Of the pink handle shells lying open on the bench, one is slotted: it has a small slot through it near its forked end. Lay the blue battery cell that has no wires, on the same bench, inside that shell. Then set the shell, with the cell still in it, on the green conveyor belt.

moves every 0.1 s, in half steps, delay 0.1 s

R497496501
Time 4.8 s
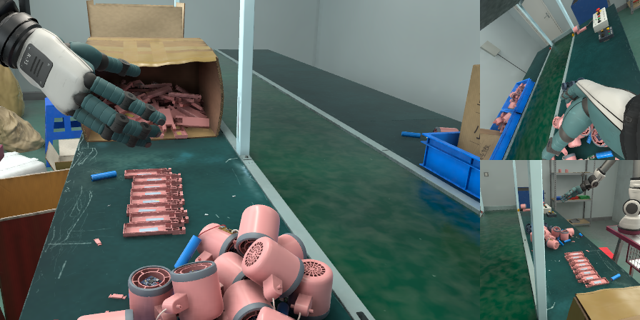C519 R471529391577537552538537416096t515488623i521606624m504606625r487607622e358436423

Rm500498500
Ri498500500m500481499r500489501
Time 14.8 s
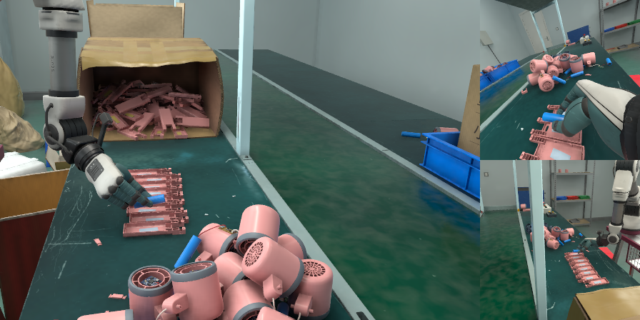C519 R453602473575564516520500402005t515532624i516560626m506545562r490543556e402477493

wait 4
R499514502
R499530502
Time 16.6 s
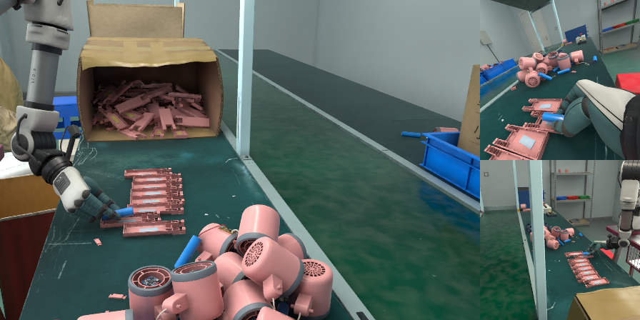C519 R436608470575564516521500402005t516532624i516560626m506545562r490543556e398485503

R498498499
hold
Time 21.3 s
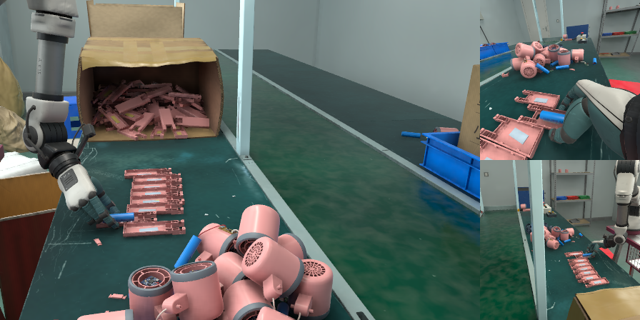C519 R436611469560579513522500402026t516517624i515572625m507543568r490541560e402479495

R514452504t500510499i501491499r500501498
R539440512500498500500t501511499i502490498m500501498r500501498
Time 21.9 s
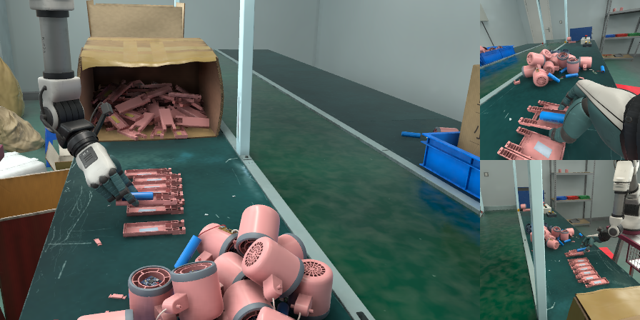C519 R449599473560579515524500403026t515518624i516572625m507544564r490543556e400467484

R608490533500492500500
R610494534500490500500
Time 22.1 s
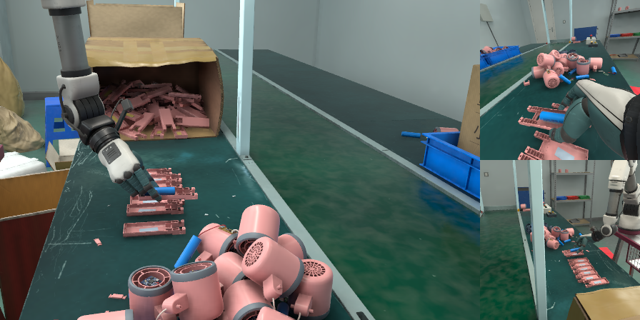C519 R460598477559579516527500404026t515518624i515572625m507545563r490543556e403467482

R607494535501490498500
R607496535501490498500
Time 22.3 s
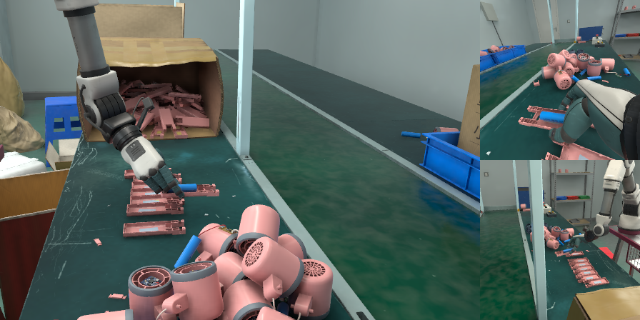C519 R472598480558579518529500404026t515518624i515572625m507545563r490543556e407469481

R608496533501492498500
R610498534500492500500
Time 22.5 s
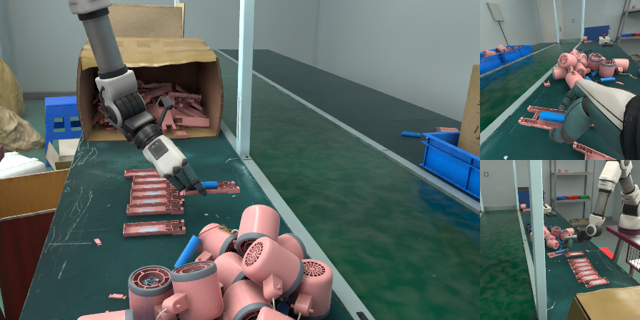C519 R483597484558579520533500405026t515518624i515572625m507545563r490543556e410471480

R608496533501490498500
R606496532501490498500
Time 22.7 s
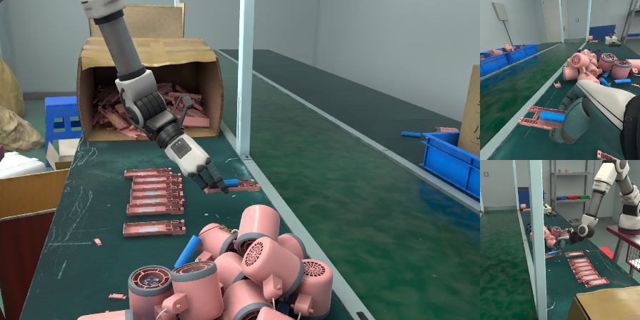C519 R495598487557579521535500406026t515518624i515572625m507545563r490543556e415475480

R606498534503490499500
R607500535502492501500
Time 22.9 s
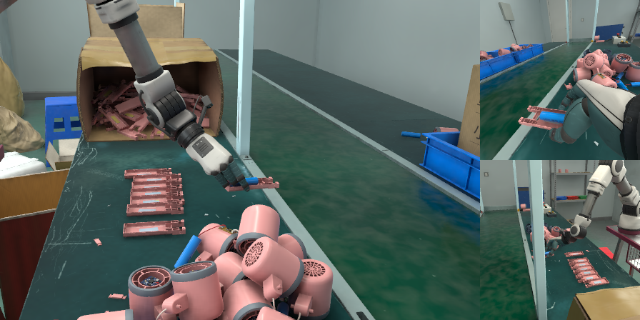C519 R503597490557579523538500407026t515518624i515572625m507545563r490543556e419478479

R607500535500492500500
R607502535501492498500
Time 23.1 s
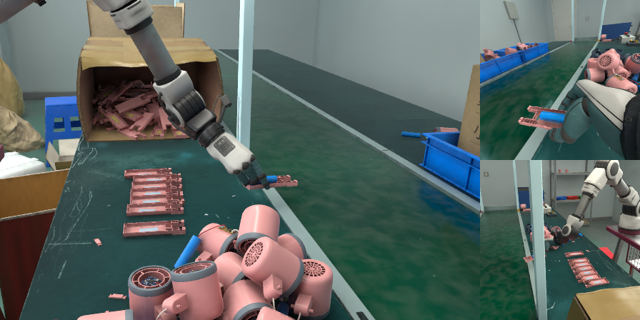C519 R514598493556579525541500409026t515518624i515572625m507545563r490543556e424483478

R608506533501492498500
R606514532501492498500
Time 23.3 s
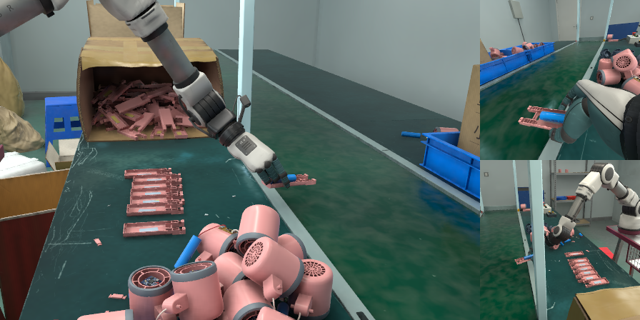C519 R529598498555579527544500410026t515518624i515572625m507545563r490543556e429489477

R594528531
R565544522501496498500
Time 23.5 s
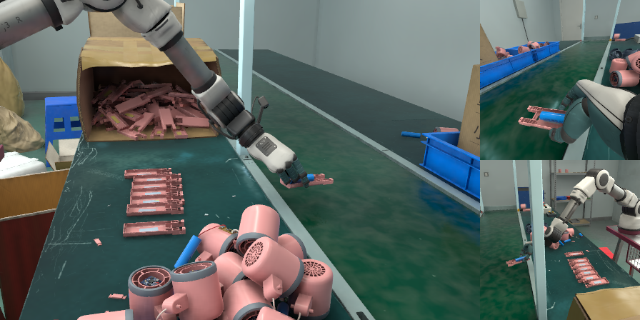C519 R540600501554579528546500411026t515518624i515572625m507545563r490543556e435497476

R537550515
R514542507
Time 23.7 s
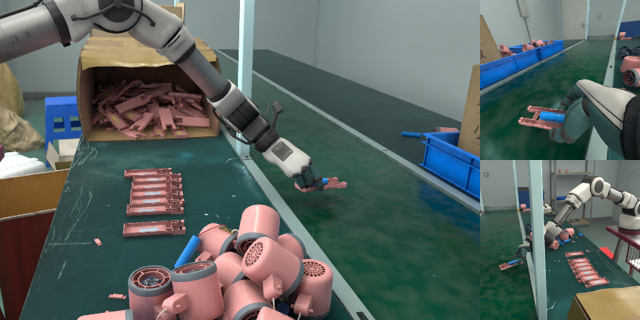C519 R547604504554579529547500412026t515518624i515572625m507545563r490543556e439505476

R501528503t502509499i501491498
Rt502505500i500495499
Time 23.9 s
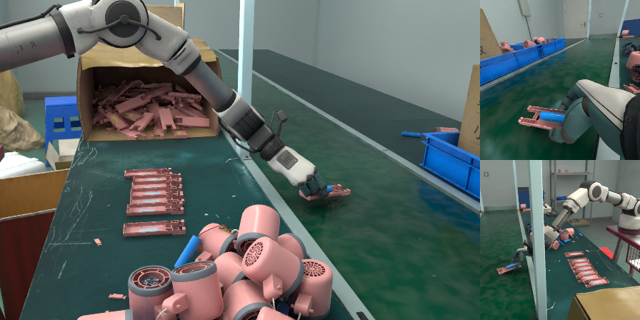C519 R550609505554579529547500412026t515518624i515572625m507545563r490543556e441511476

Rt501504500i500496500m500499501r500499501
Rm500499502r500499502
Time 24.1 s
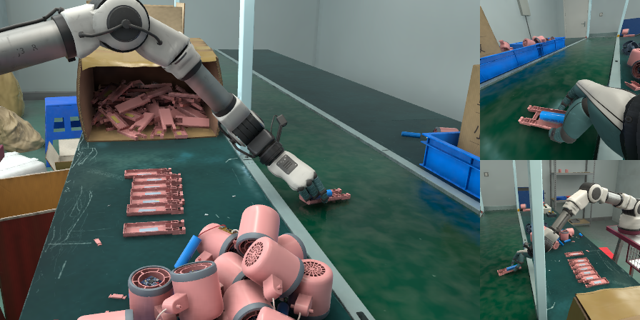C519 R549611505554579529547500412026t516517624i515572625m507545563r490543556e441512477

Rm500499503r500499503
R498498499i501495499
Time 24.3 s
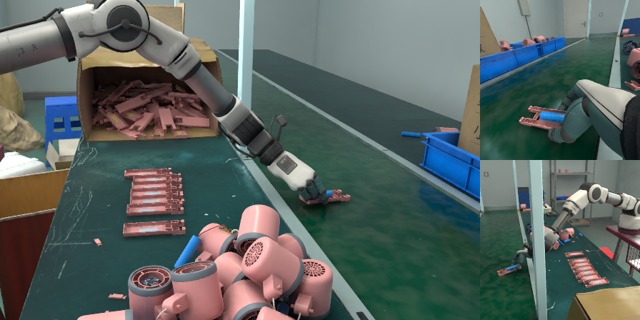C519 R549611505554579529547500412026t516517624i515573626m507544564r490542557e441512477

R498502499
R498506499
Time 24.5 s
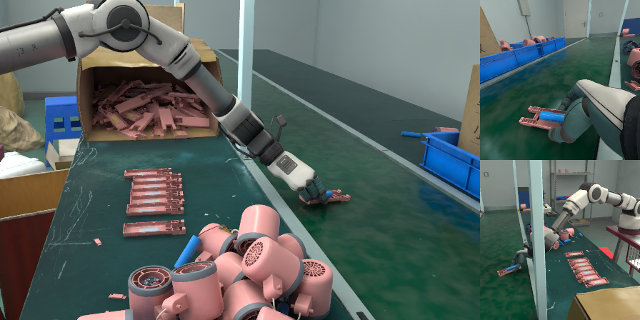C519 R549611505554579529547500412026t516517624i515573626m506544566r490542559e441512477

R499508502
R499508502
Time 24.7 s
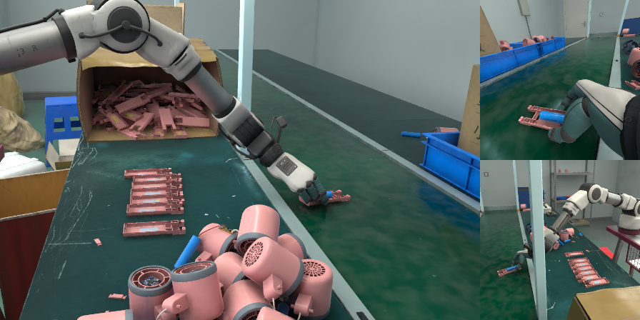C519 R549612504554579529547500412026t516517625i515572625m506544566r490542559e442512477

R497508501
R498496499t500506499i500495499
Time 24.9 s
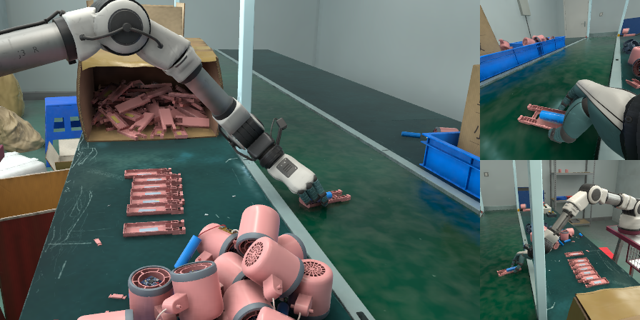C519 R550612505555579529547500412026t516517625i515572625m506544566r490542559e442513477

hold
hold
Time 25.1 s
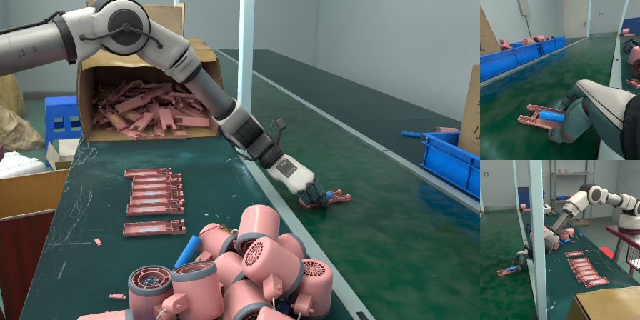C519 R550612505555579529547500412026t517517625i515572625m506544566r490542559e442513477

Ri501494499
Rr500500499
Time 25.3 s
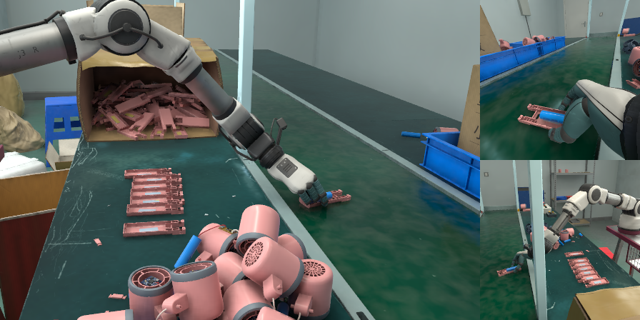C519 R550612505554579529547500412026t516517624i515572625m506544566r490542559e442513477

hold
R497496501t499504500i500496500
Rt500501500i500499500r500500501
Rt500498500i500502500r500500501
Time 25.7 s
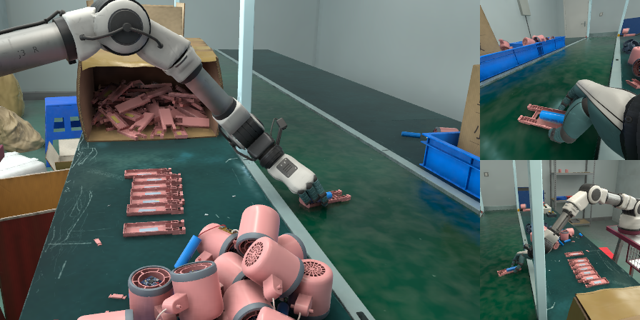C519 R550612505554579529547500412026t516517624i515572625m506544566r490542558e442513477

Rt501496500i500504500
Rt500494500i500508500m500500501r500500501
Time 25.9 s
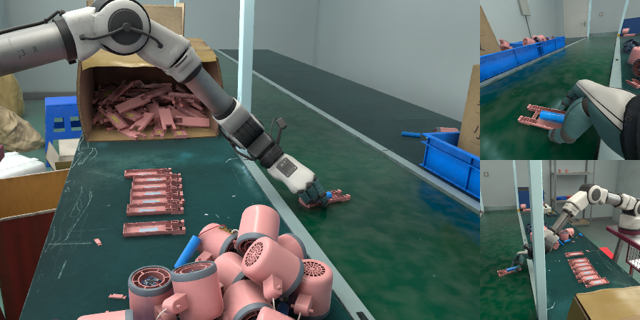C519 R550612505554579529547500412028t516516624i515574625m506544566r490542559e442513477

R498496499t500493500i500510500m500500504r500499504
Rt499496500i500509500m500500506r500499505
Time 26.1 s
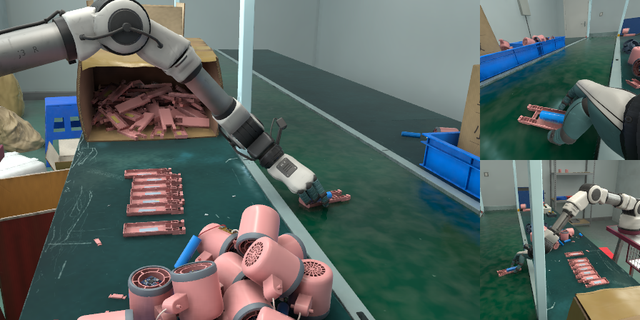C519 R550612505554579529547500412034t516512624i515578625m506544567r490542559e442513477

Ri500504500m500500506r500499505
hold
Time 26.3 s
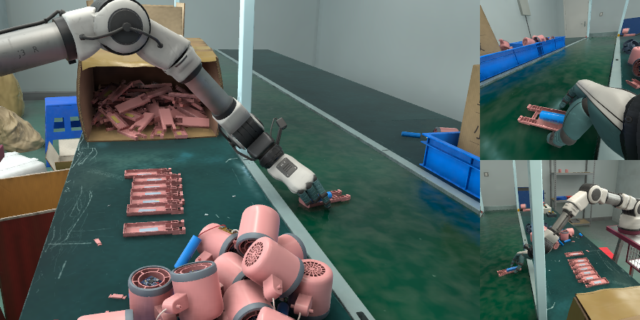C519 R550612505554579529547500412040t516509624i515584625m506544571r490541563e442513477

Rm500500502
Rr500500501
hold
R498492499t500495500i500505500
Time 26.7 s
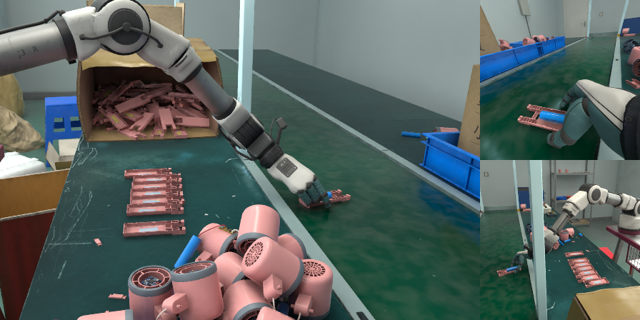C519 R550612505554579529547500412040t515509624i515585625m506544574r490540565e442513477

R498480499
R495464497t500492500i500508500
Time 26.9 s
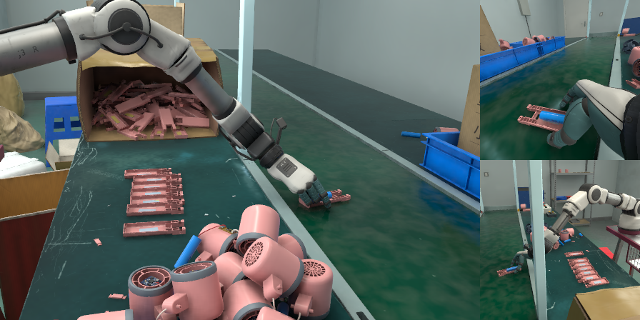C519 R550612505554579529547500412041t515508624i515586626m506544574r490540566e442513477

R483442494t500483499i500516499
R468426487t500484498i500515498
